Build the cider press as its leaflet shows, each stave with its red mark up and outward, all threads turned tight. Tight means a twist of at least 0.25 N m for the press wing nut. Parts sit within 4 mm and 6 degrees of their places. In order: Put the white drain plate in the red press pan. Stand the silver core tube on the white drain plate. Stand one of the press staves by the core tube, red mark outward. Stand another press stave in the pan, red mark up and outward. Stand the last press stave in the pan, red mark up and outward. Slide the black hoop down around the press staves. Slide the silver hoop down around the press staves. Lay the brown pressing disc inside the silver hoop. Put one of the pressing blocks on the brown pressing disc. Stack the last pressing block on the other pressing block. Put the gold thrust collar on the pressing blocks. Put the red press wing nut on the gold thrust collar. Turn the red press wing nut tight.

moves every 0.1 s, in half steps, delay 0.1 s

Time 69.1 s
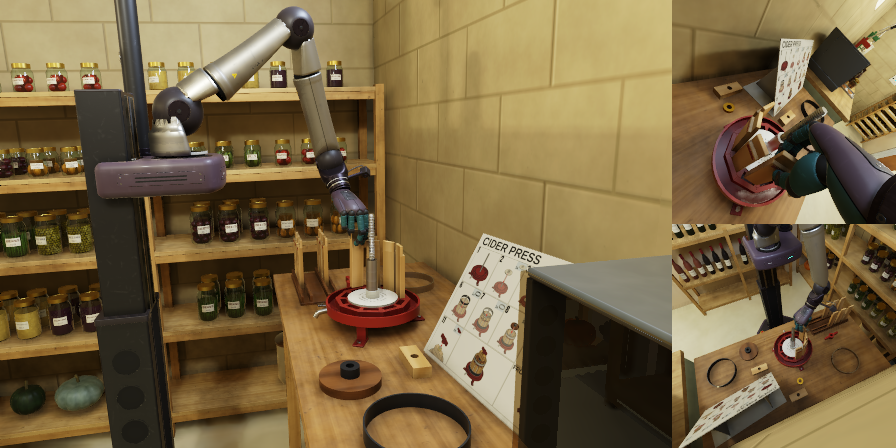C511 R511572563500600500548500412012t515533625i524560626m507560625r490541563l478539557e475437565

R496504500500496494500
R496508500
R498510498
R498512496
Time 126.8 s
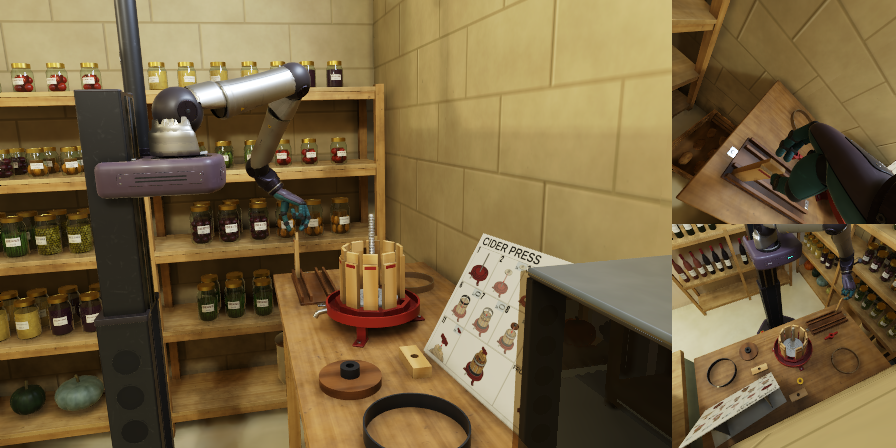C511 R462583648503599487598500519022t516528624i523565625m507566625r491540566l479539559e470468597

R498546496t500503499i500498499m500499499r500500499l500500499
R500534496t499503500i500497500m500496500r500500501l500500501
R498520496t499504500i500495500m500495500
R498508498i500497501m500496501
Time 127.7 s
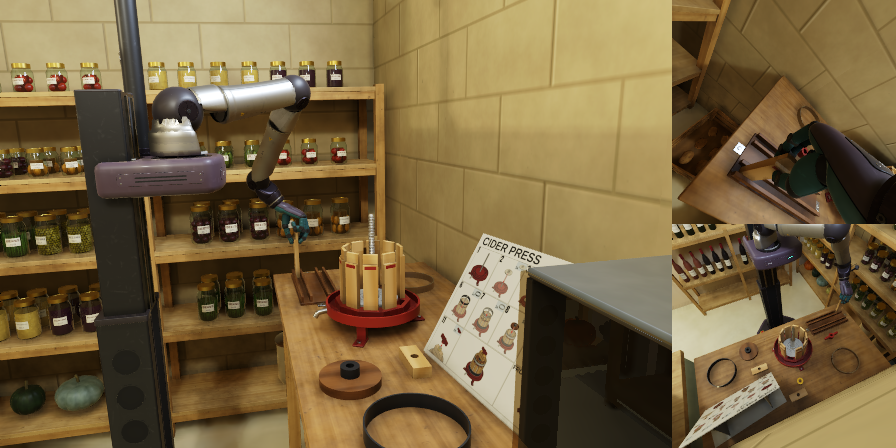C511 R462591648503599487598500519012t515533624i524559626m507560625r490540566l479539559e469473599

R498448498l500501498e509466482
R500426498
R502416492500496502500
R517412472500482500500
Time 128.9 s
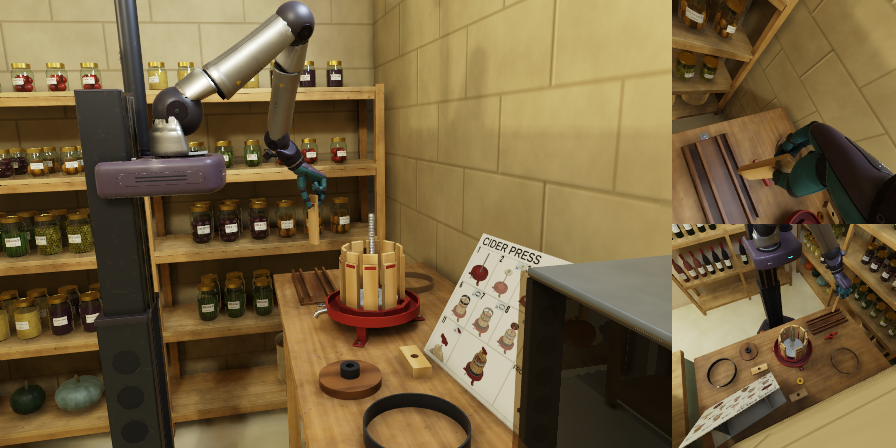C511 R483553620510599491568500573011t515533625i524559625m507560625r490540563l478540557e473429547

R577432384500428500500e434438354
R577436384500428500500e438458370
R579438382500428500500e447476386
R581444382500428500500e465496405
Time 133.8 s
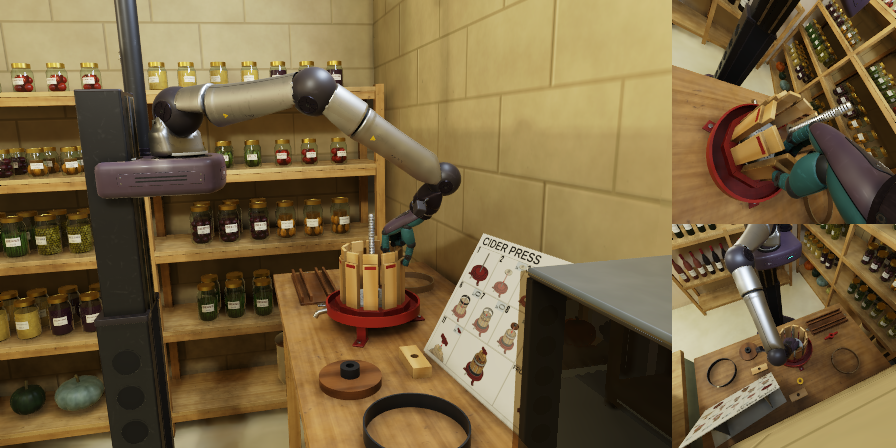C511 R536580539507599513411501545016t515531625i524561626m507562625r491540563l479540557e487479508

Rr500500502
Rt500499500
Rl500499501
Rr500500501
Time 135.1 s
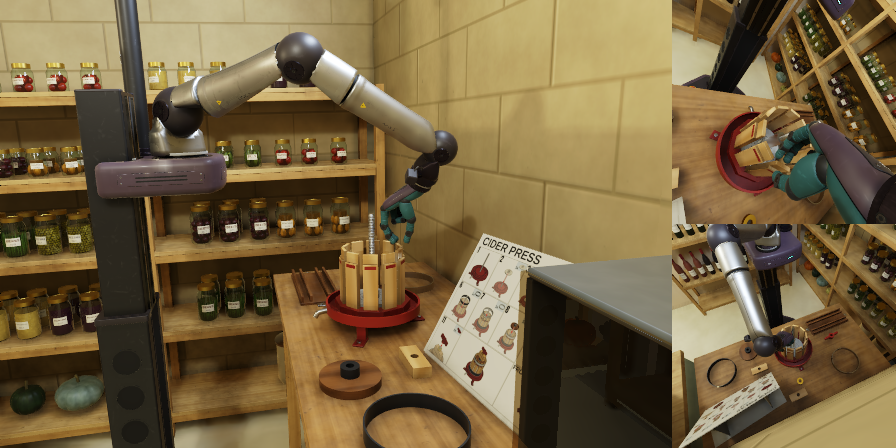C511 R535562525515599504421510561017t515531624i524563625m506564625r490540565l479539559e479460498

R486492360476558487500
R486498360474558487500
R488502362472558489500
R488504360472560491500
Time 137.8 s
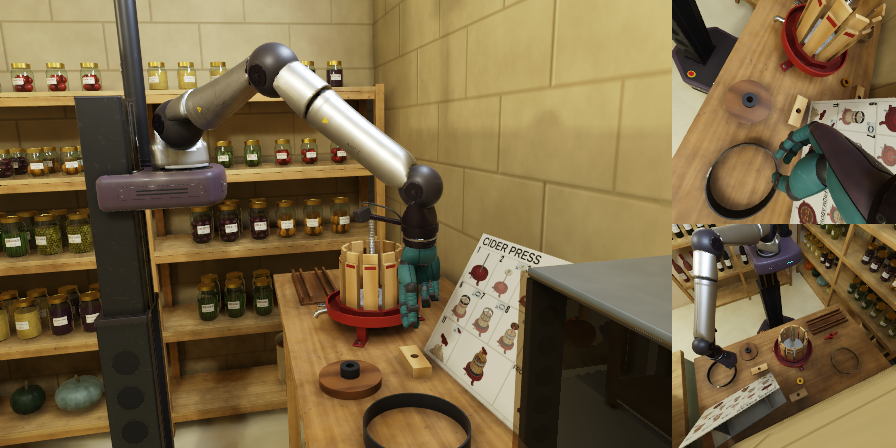C511 R530585453496585447506553585018t515530624i523563625m506563625r490540566l479539560e471475485

R498548500e500552500
R498548500e500552500
R498550502e500552500
R498548502e502552500
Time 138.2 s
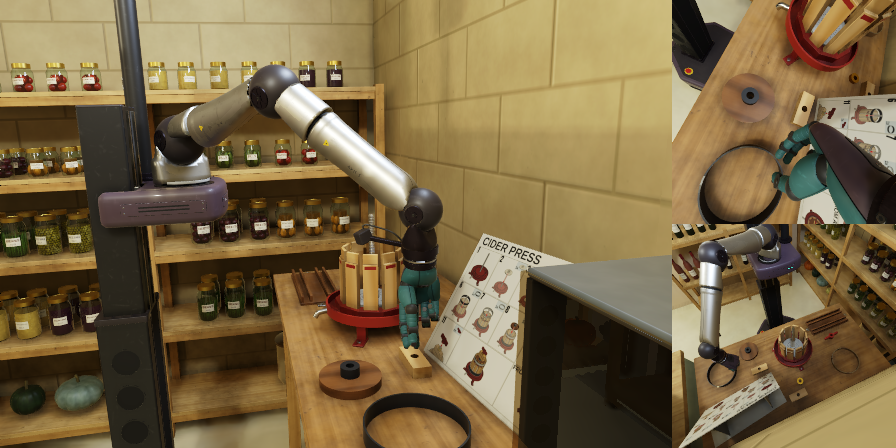C511 R530595453496585447506553585018t515530624i523563625m506563625r490540566l479539560e471484485

R498546502e500550502
R498546502e500550502
R498550502e500554500
R496550502e500554500
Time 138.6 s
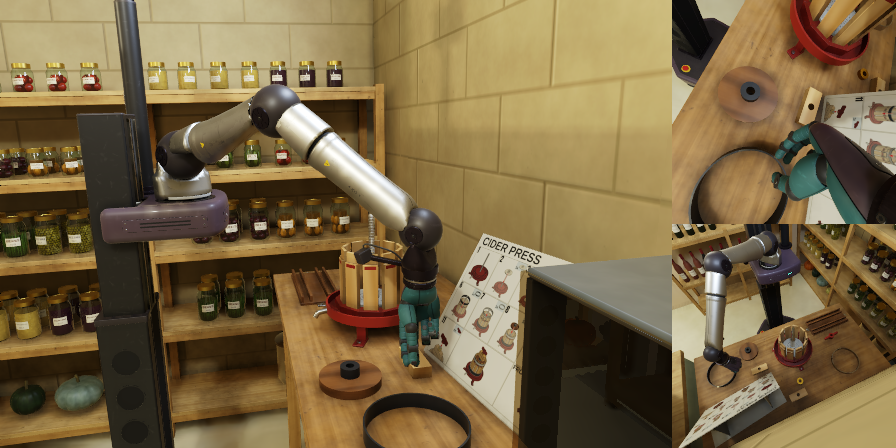C511 R530603453496585447506553585018t515530624i523563625m506563625r490540566l479539560e471492485

R496546502e500550500
R498534500e498540502
R498520500
hold
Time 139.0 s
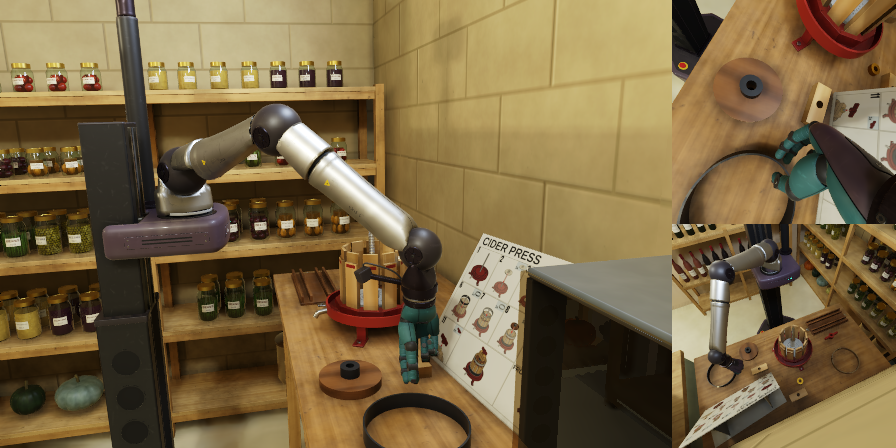C511 R530611453496585447506553585018t515530624i523563625m506563625r490540566l479539560e470500485

hold
R498522502t500502500i500499500m500498500
R498542502t500503500m500499500l500500499
R498552502t501507498i500497499m500497499r500501498l500500498
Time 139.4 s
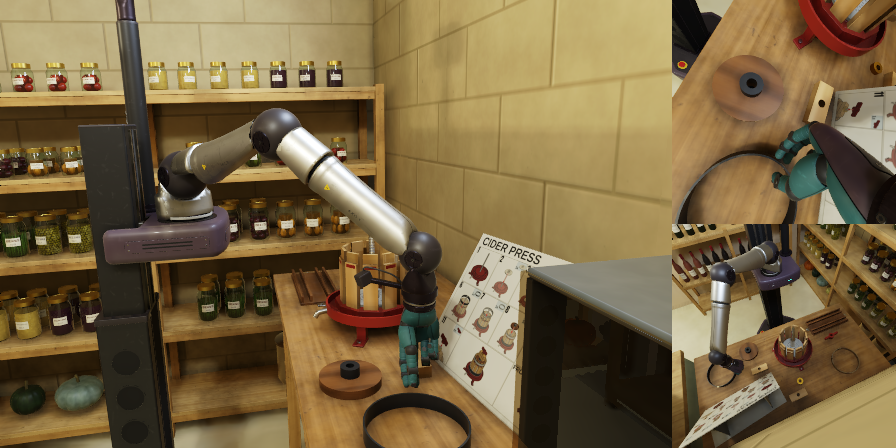C511 R530613453496585447506553585017t515531624i523563625m506562625r490540566l479539560e471502485

R498542500t500501500i500499500m500499500r500500499l501500500
R498526502t500504499i500498500m500497499r500500499l501500499
Rt500501501i500497501m500496501r500500501l500500501
Rt500502501
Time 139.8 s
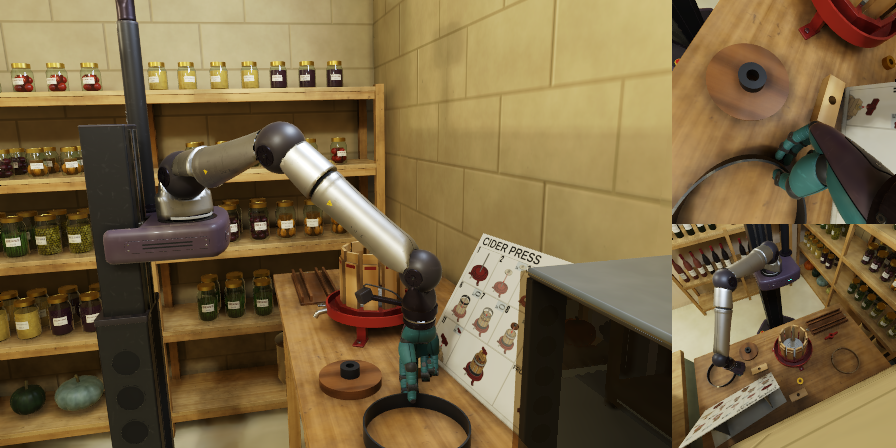C511 R530621453496585447506553585009t515536624i523560625m506559625r490540565l479539559e472507485

Rt500502501i500496501m500496501l500500501
Rt500504500i500495500m500495500
Rt500505500i500494500m500494500
Rt500503499i500498499m500498499
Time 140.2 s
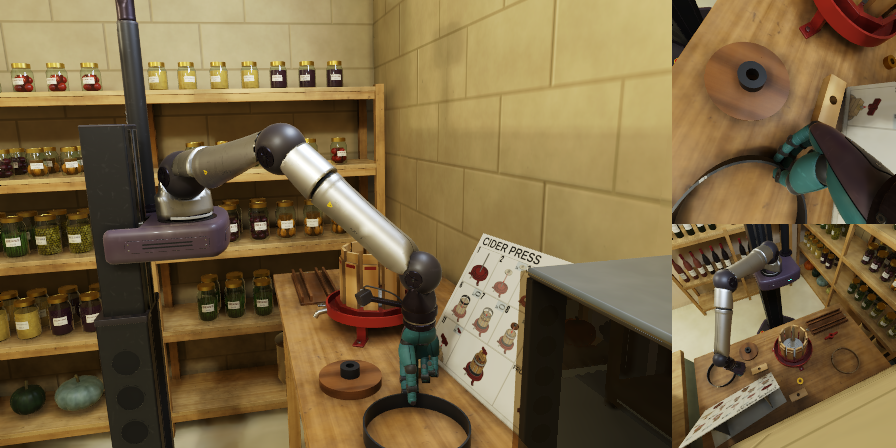C511 R530621453496585447506553585004t515536625i524554626m507555627r490540566l479539560e472507485

Rt501508497i500498498m500497497r500500499l500500499
Rt501513495i499497498m499495496r500500497l501500497
R498494500t501513496i499496499m499494497
R498474502i499496499m499493497r500500497l501501497
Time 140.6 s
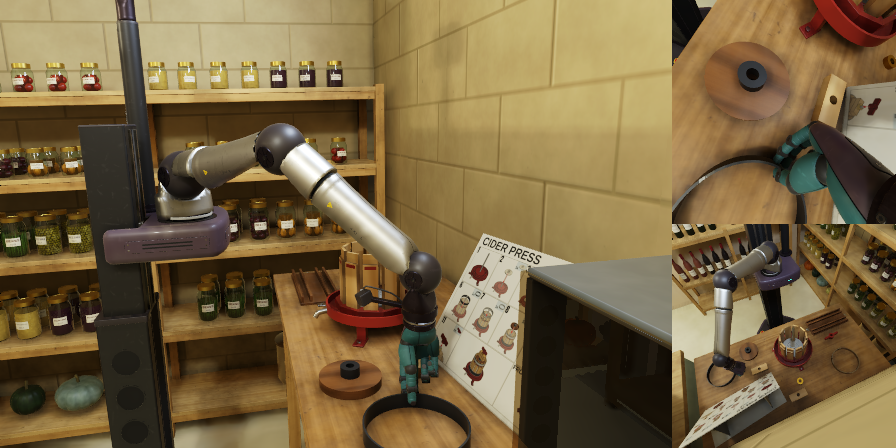C511 R530621453496585447506553585002t515538624i524554625m506556625r490540564l479539558e472507484

R498450502500502500500t501509497i499495498r500500497l501500497
R500414514500508500500l500500498
R501390528500514500500r500500497l500500498
R507374552500524500500
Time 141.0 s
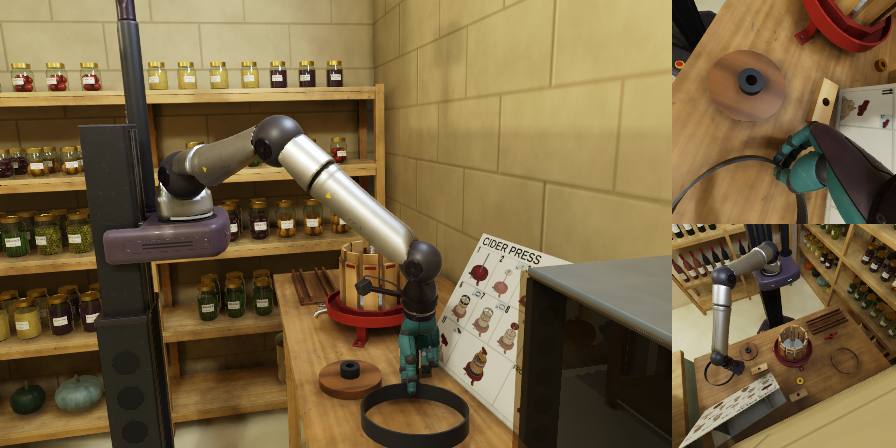C511 R530611454495585448508552585000t515539624i524554625m506555625r490540561l479539555e470497486

R510372570502534500500r500501497l500501498
R512376586504542500500
R513380592504548498500
R511386596504550498500r500501498l500501498
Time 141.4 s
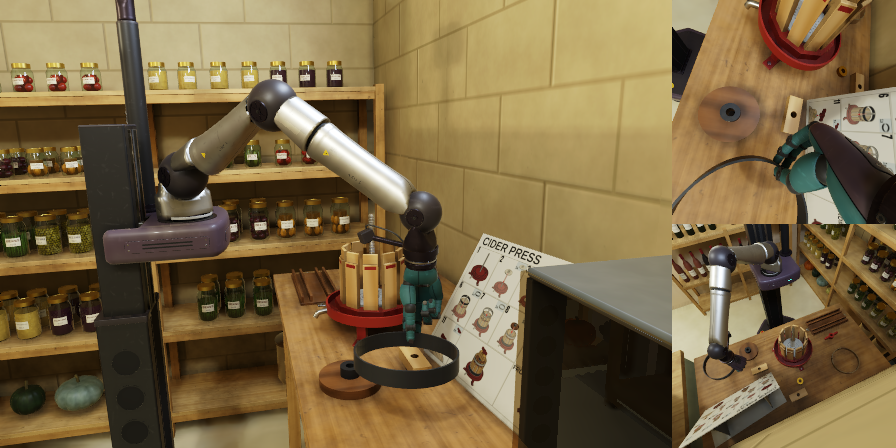C511 R532590466485586451525551582000t515539624i524554625m506555625r490541558l479541553e467480494

R513388600504552498500
R513392604504552498500
R513392606504554498500r499501499
R513396608502556498500
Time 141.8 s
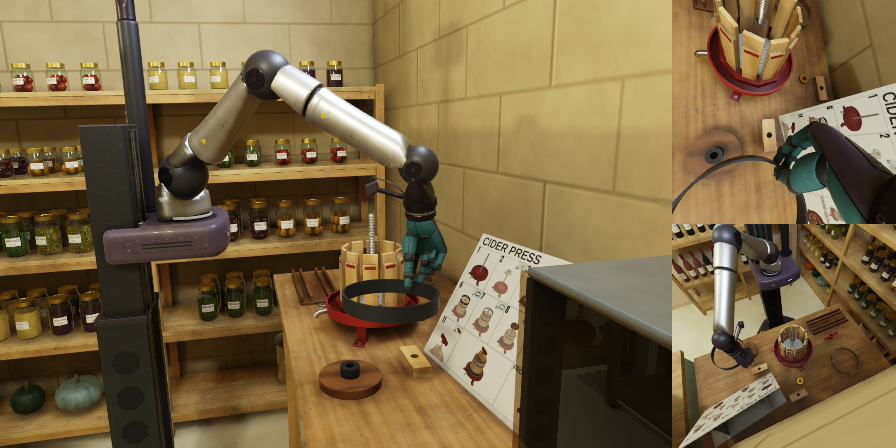C511 R535568486471588462553548569000t515539624i524554625m506555625r490542556l478541551e464466506

R513398610502558498500
R515404614502560498500
R513408616504560496500
R513414620502562496500
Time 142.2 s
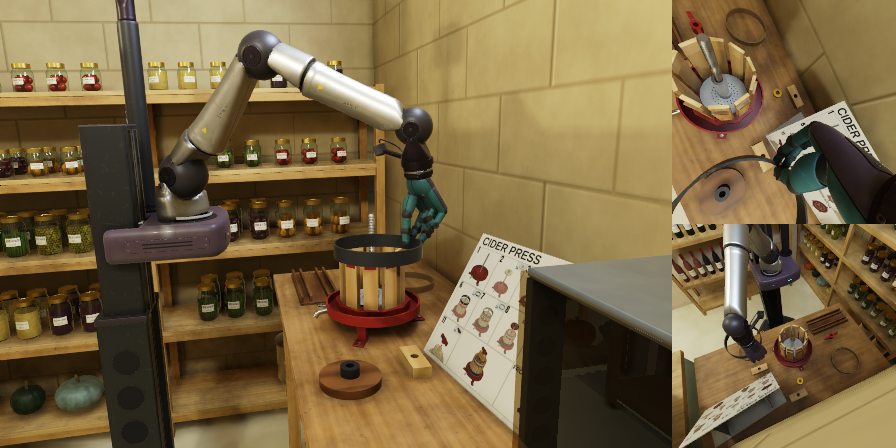C511 R537553503462589474573546550000t515539624i524554625m506555625r490542556l478541551e459456519

R513422622502564496500
R514436628502568496500
R514456630502568496500
R512500624500564496500
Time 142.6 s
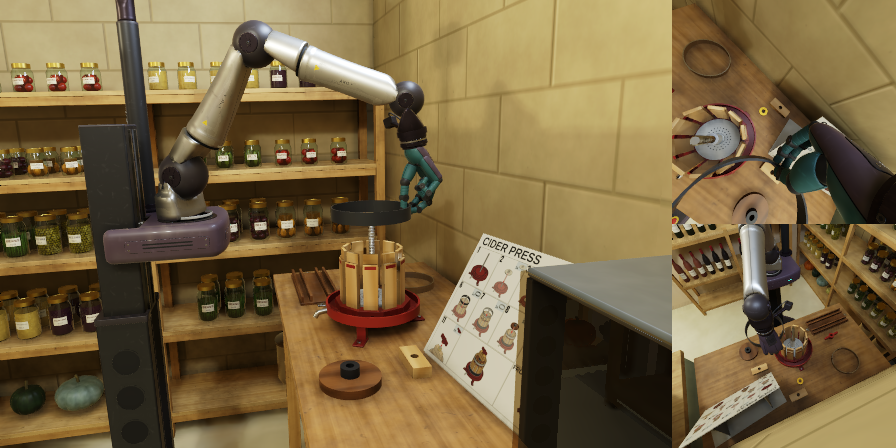C511 R539541526458590491588543519000t515539624i524554625m506555625r490542556l478541551e455450532

R511546606500556496500
R506584572500540496500
R503600538500522498500
R498584512
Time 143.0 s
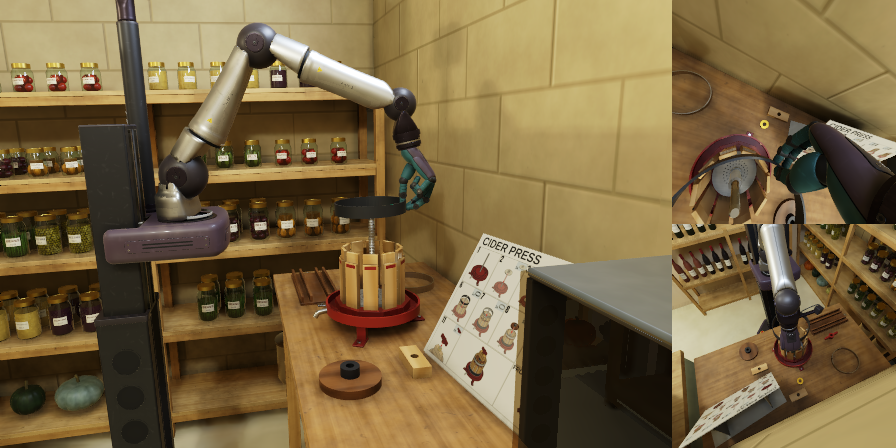C511 R541551544459591504591541490000t516539624i524554625m506554625r490542556l478541551e458452541

R498558502
R496528498
R498510498
Rt499510496m500496498r500501500
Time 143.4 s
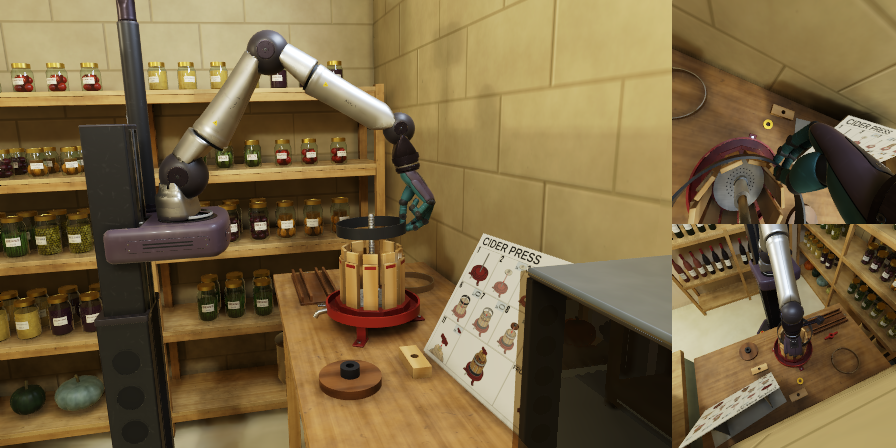C511 R541559545459591505591541489000t516539624i524554625m506554625r490542556l478541551e461454542

hold
hold
R492514502498496488500
R488528502497490478500
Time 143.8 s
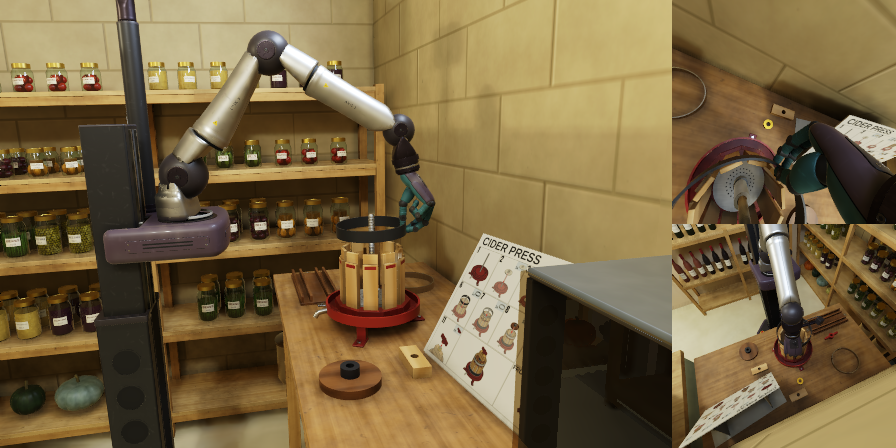C511 R542559544460591505591540489000t515539624i524553625m506554625r490543556l478541551e461454542

R482536503497486476500
R482534503497488480500
R486532504498492488500
R492530502498496494500
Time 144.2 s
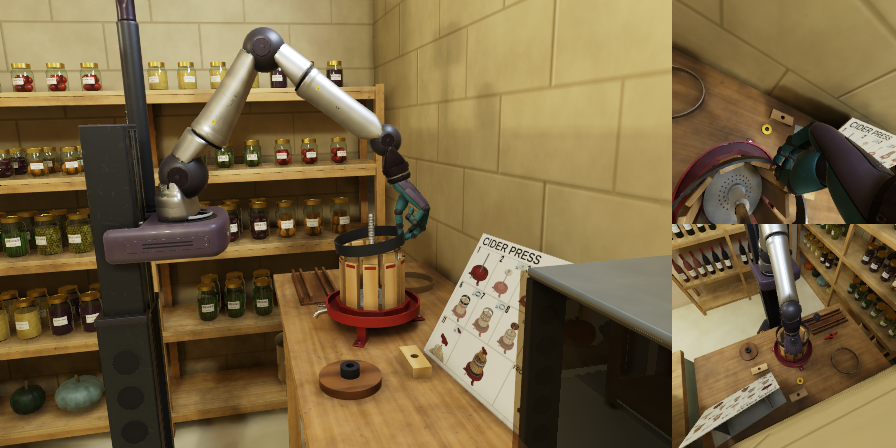C511 R540566545472596500596528495000t514539623i524553625m506554625r490543556l478541551e458453542

R498524500
R500520498500500502500
R508512496502500506500t501509497
R514508496502500510500
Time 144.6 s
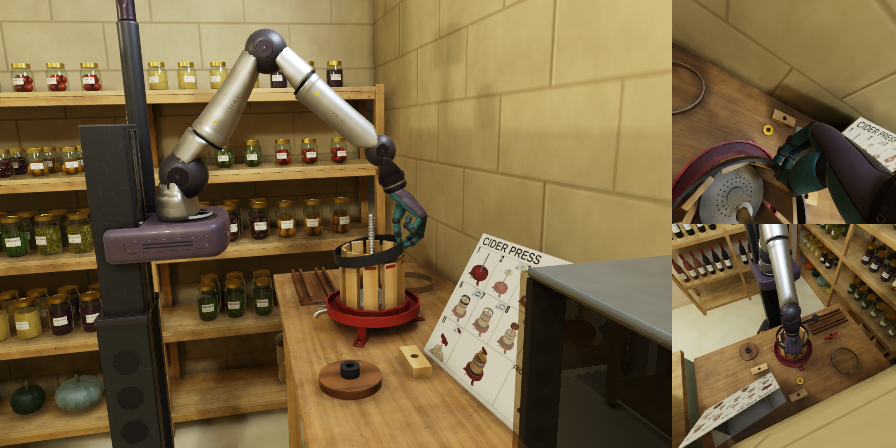C511 R539570545473596499596527496000t514539623i524553625m506554625r490543556l478541551e461454542

R516508496502500514500
R514510496502500516500
R508512496502500516500
R504514498502500514500
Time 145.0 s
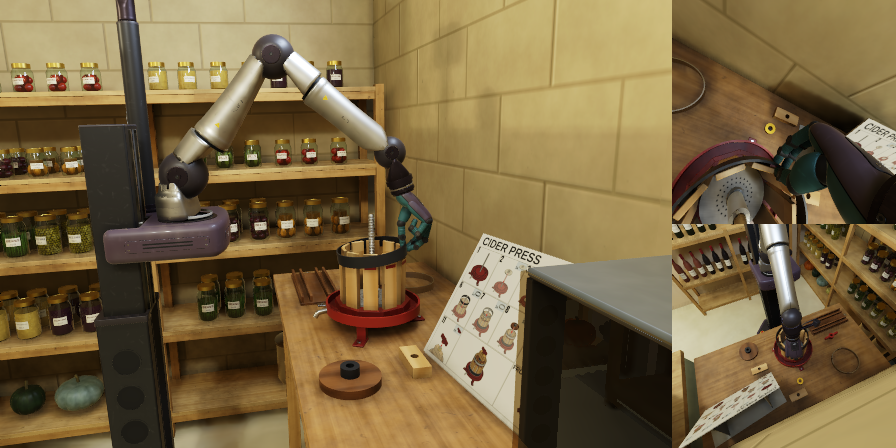C511 R542572545466594500594534497000t515539624i524553625m506554625r490543556l478541551e465458541

R502518498502500514500
R502518500502500514500
R500514498502500510500
hold
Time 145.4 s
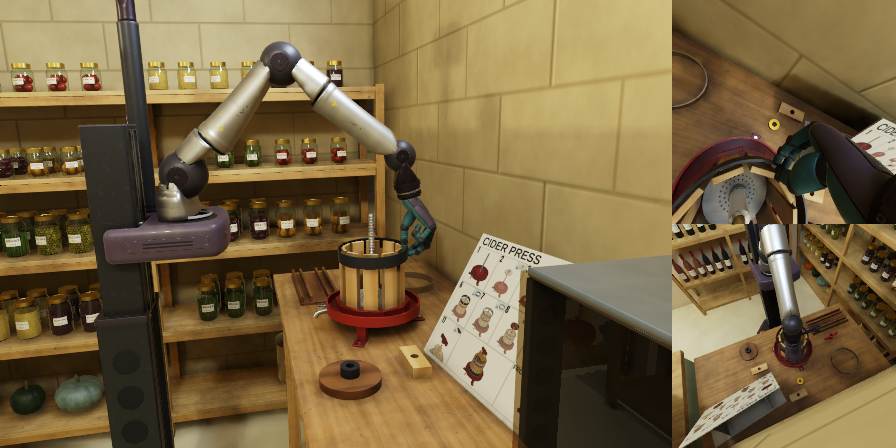C511 R543575545458591501591542497000t514539624i524553625m506554625r490543556l478541551e469462540

hold
hold
R498488500t503509497
R498474500
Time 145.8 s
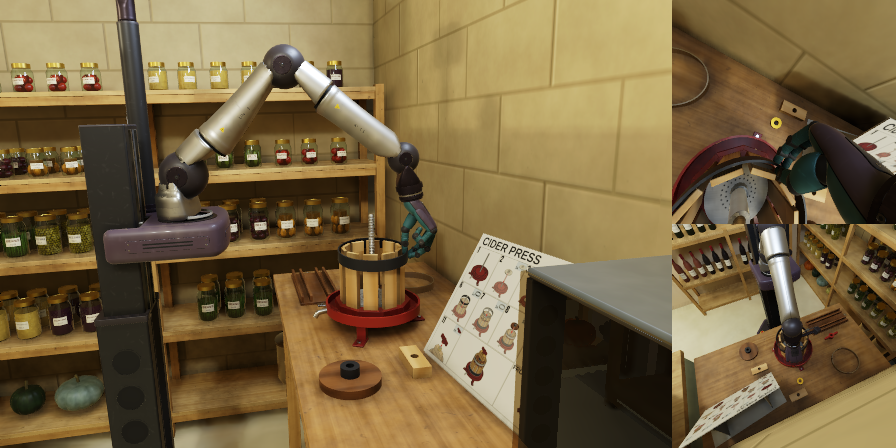C511 R542576545457590501590543497000t514539624i524553625m506554625r490543556l478541551e469462540

R498454500
R498442500
R496430500498502498500
R494430500494504496500
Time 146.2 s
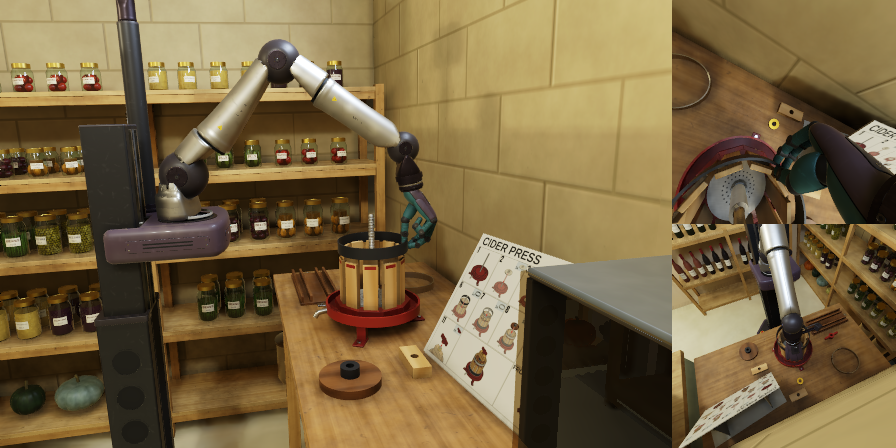C511 R542567545458591501590542497000t516539624i524553625m506554625r490543556l478541551e466459540

R494446500492506494500
R492468500492506492500
R494486498492506492500
R494490500492504492500
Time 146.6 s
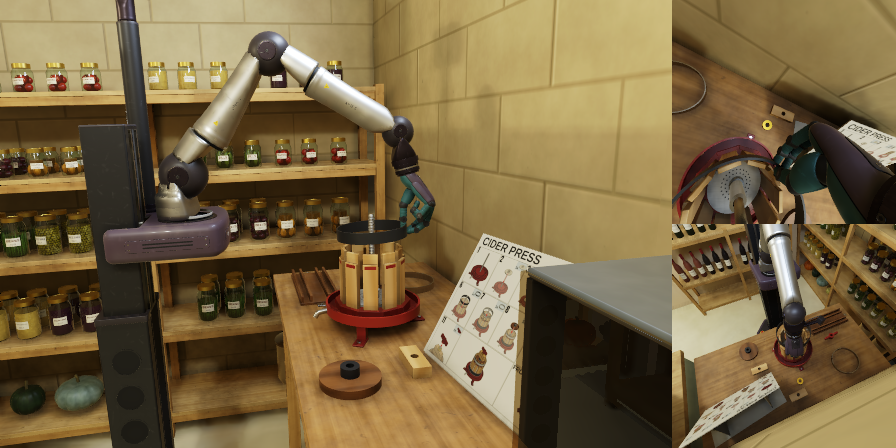C511 R542560545462593498592538492000t516539624i524553625m506554625r490543556l478541551e460454543

hold
R496494500496502498500
hold
R498498498t500510497
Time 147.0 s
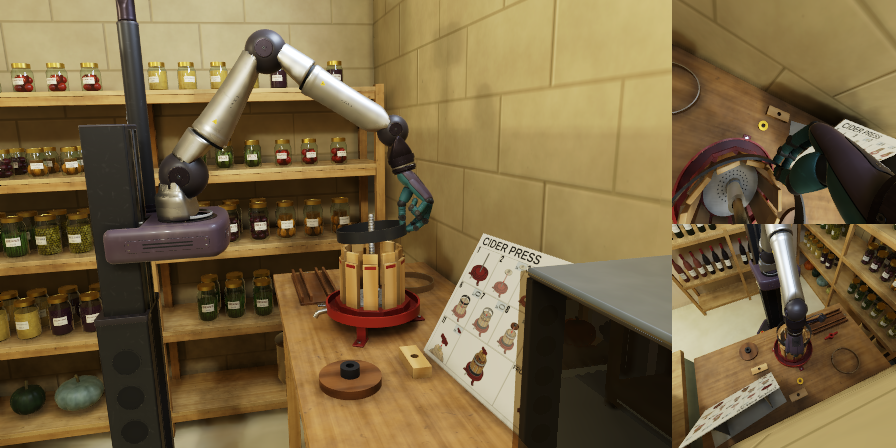C511 R542559545464593496593535489000t516539624i524554625m506554625r490543556l478541551e459453545

hold
hold
hold
hold
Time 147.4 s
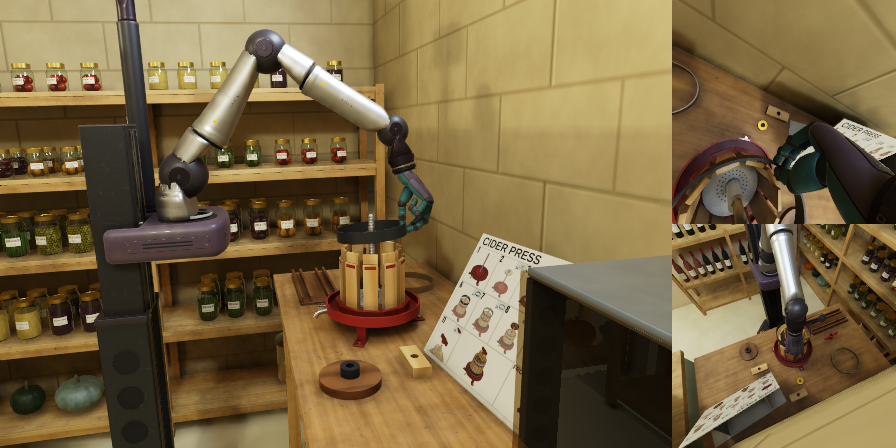C511 R542559545464593496593535489000t515539624i524553625m506554625r490543556l478541551e459453545

R498500498
hold
hold
hold
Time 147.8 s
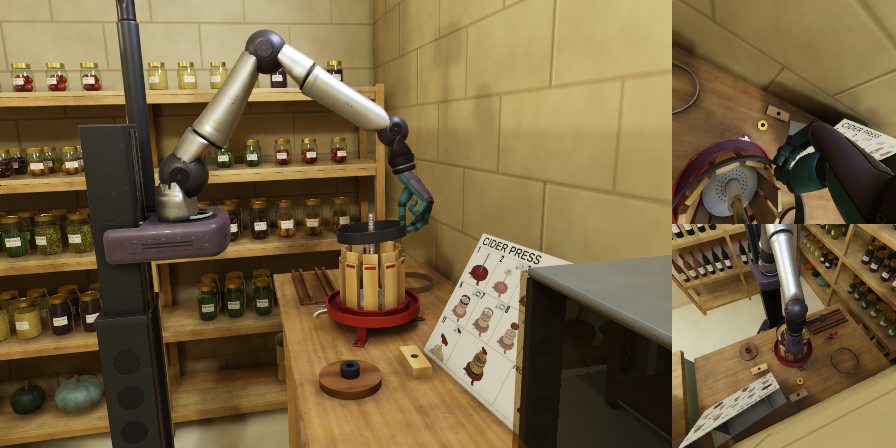C511 R542559545464593496593535489000t515539624i524553625m506554625r490543556l478541551e459453545

R492512500502498496500
R488526502504498490500
R482536501504498486500
R482536501504500484500
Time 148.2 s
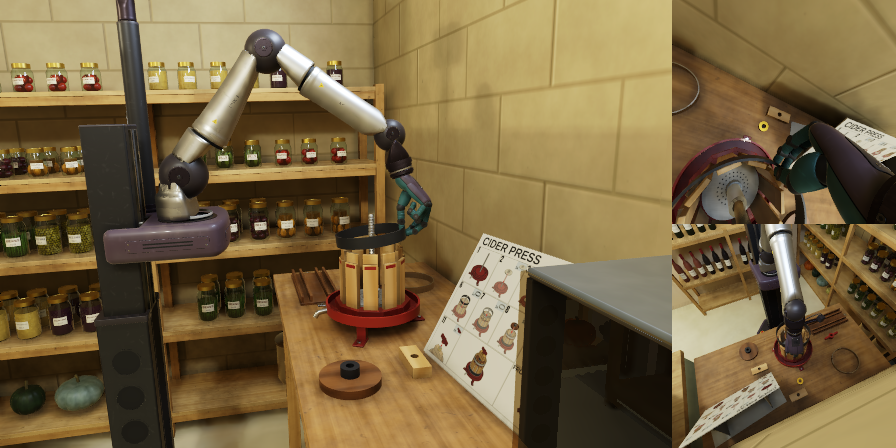C511 R540563545469595497595531491000t515539624i524554625m506554625r490543556l478541551e459453545

R486534500
R492530500
R498524498
R502518498500500502500
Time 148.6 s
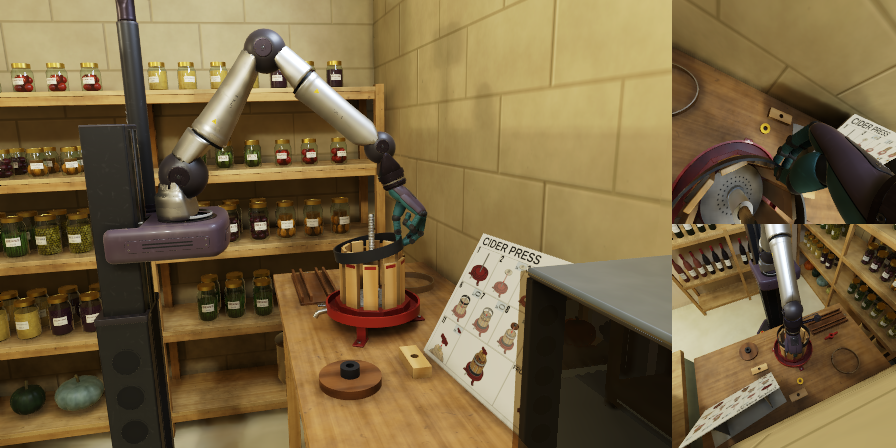C511 R539569545473596499596526491000t515539624i524553625m506554625r490543556l478541551e459453545

R508512496500500506500
R514508496502500510500
R516508496502500512500
R514510496504500514500
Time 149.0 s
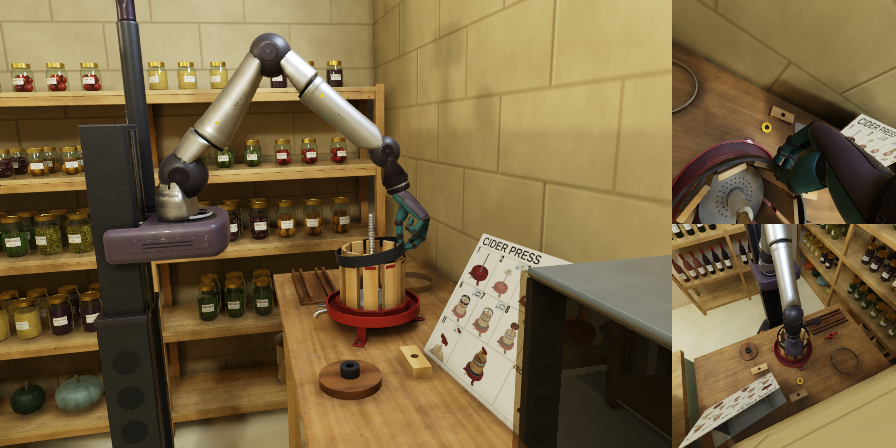C511 R541571545469595499595531491000t515539624i524553625m506554625r490543556l478541551e463456544

R508512498502500516500
R504516500502500516500
R502518500502500516500
R502518498502500514500
